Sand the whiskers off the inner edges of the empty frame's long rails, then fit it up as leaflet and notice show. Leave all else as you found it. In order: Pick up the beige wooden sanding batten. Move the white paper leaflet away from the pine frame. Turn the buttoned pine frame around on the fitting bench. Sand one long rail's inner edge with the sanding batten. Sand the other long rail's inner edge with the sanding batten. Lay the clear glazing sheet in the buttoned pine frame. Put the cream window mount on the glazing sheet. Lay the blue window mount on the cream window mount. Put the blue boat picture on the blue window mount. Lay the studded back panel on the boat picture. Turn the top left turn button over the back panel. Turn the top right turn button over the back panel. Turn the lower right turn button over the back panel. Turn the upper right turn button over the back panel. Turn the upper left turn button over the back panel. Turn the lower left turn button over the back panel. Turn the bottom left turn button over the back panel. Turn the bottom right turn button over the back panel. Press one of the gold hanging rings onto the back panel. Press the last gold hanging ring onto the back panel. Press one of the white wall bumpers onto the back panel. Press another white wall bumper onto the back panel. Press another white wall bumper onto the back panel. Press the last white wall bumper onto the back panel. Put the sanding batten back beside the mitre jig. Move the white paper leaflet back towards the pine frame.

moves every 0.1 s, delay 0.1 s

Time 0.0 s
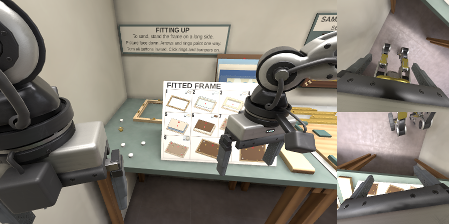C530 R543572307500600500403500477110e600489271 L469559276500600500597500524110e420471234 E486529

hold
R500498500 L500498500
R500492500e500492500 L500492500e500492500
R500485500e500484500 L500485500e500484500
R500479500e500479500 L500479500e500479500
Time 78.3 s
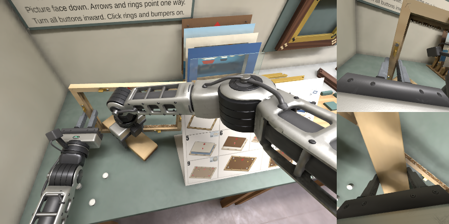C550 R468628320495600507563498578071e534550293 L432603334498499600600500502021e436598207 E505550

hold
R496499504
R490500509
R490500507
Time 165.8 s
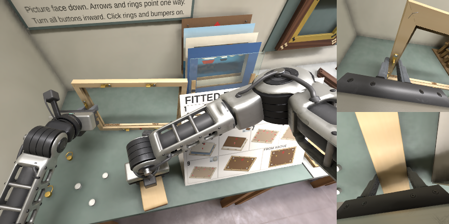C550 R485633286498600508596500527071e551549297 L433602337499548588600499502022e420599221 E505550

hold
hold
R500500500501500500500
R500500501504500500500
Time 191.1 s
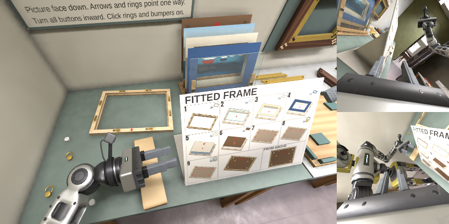C550 R564541288412539472513575565023e629533235 L504596289596500527523445420049e431597205 E505550

hold
hold
hold
B500500504
B500500514
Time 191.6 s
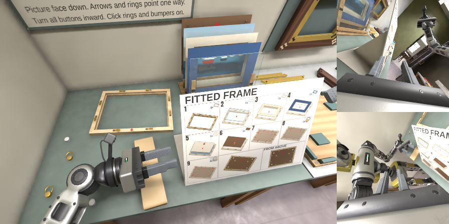C550 R564541288413539471513575565023e629533235 L504596289596500527522445420049e431597205 E505550

B500500529
R499500500 B500500543
B500500555
B500500564
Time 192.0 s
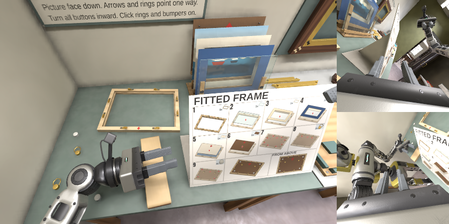C550 R564542288413539471513575565023e629533235 L504596289596500527522445420049e431597205 E505550

R499500501 L499500500 B500500571
B499500573
B499500571
B500500566
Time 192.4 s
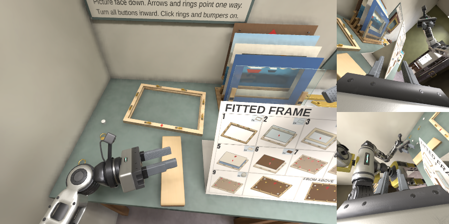C550 R564542288413539471513575564023e629533235 L503596289596500527522445420049e431597205 E505550

B500500559
B500500548
R501500499 B500500534
L501500500 B500500519
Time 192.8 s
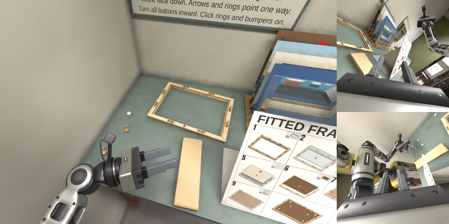C550 R564541288413539471513575565023e629533236 L504596289596500527522445420049e431597204 E505550

B500500508
R501500499 L501500500 B499500508
B499500516
B498500528
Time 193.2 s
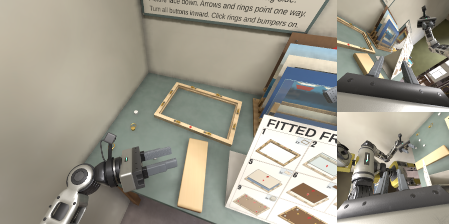C550 R564542288413539471513575565023e629533236 L504596289596500527522445420049e431597204 E505550

R499500501 B498500539
B497500548
R499500501 B497500556
L499500500 B497500563
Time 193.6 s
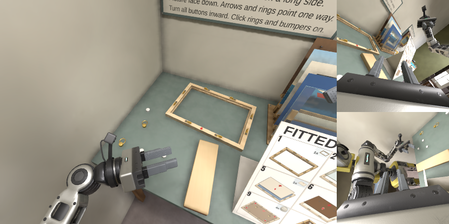C550 R564542288413539471513575565023e629533235 L504596289596500527522445420049e431597205 E505550

B496500569
B496499573
B495499577
R500500500 B495500580
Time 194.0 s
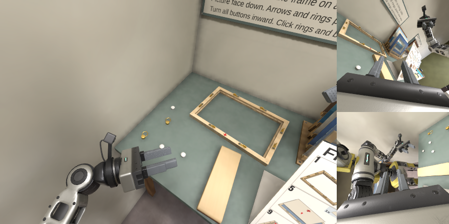C550 R564542288413539471513575565023e629533235 L504596289596500527522445420049e431597205 E505550

B496500581
B496500580
B496499578
B495500576
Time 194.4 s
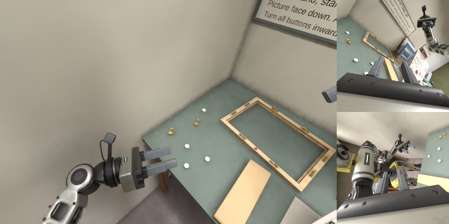C550 R564542288413539471513575565023e629533235 L504596289596500527522445420049e431597205 E505550

B496500572
B496500566
B497499559
B497500551
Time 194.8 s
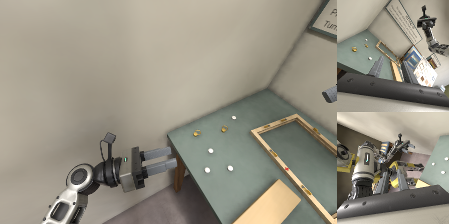C550 R564541288413539471513575565023e629533235 L504596289596500527522445420049e431597205 E505550

B498500543
B498500534
R501500499 L501500500 B498500524
B499500513
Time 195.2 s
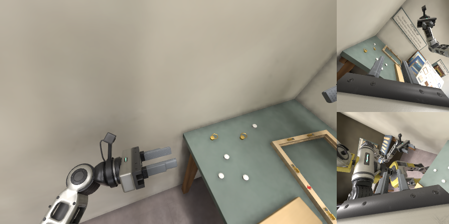C550 R564541288413539471513575565023e629533235 L504596289596500527522445420049e431597205 E505550

hold
hold
hold
hold
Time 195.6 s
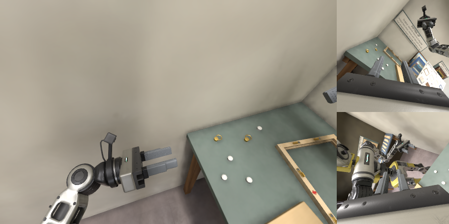C550 R564542288413539471513575565023e629533235 L504596289596500527522445420049e431597205 E505550

hold
hold
E487499
E461497
E427495
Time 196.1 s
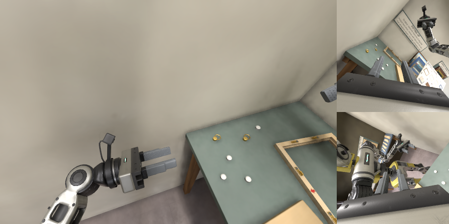C550 R562542289413539469511575565023e629533238 L502596289596500529524445420049e431597203 E504550

E395492
E374490
E366489
E375490
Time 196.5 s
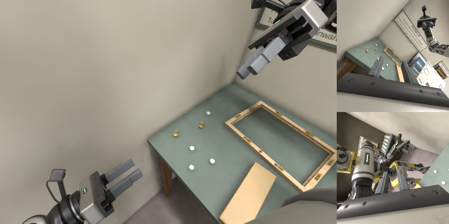C548 R530542310435539435482575563023e612534292 L476597284574500567556445438049e448598176 E478548

E398492
E433495
hold
hold
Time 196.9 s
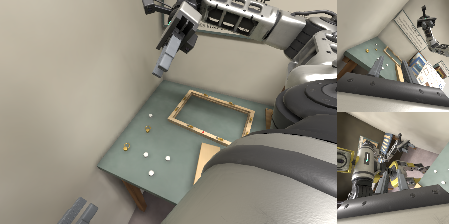C546 R494543315467539414458575551023e576534331 L455598269540500592576445466049e473598159 E454546

hold
hold
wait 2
R509503504501504502500
R520508510502509504500
